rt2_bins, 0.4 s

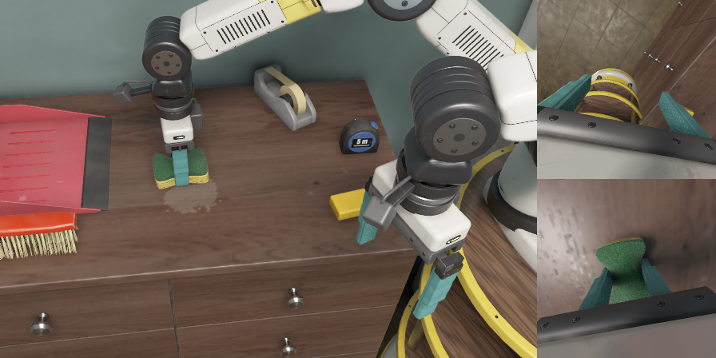R 626 -489 18, 0 1 -100, -26 -97 0, 46. L 510 -51 201, 0 0 -100, 0 -100 0, 110. Camera 870 220 810, -35 -57 -74, -88 48 5

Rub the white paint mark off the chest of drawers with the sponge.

0 145 188 128 128 128 128 154 128 129 128 128 128 128 0
